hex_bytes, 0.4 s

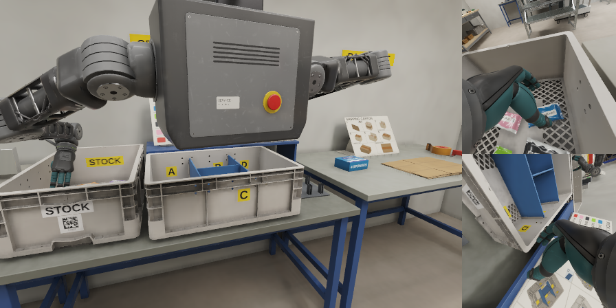R 195 204 1214, -1 76 65, -91 27 -33, 70, tips 15 4 125, 24 89 125, 6 90 126, -10 40 66. L -646 342 802, -31 94 -12, -58 -9 81, 78, tips 15 0 125, 21 -93 125, 4 -94 125, -12 -94 122. Base. Camera 497, 0 25 97, 100 -1 0

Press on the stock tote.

8008008008008008004548008008008008008008008008008008008007097BFAE888283B95C30B800800800800800800800800800800800800800800800
